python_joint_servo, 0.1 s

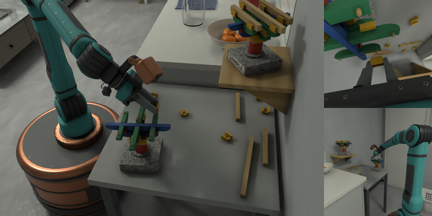R joints 48 -4 107 42 52 -69, 588 -402 195, 71 1 -71, -3 100 -1, 27. Base. Camera 762 -1138 805, -15 76 -64, 99 14 -7
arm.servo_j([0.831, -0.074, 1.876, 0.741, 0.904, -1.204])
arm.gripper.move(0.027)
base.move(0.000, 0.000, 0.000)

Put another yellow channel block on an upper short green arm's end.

arm.servo_j([0.831, -0.071, 1.899, 0.765, 0.885, -1.229])
arm.gripper.move(0.000)
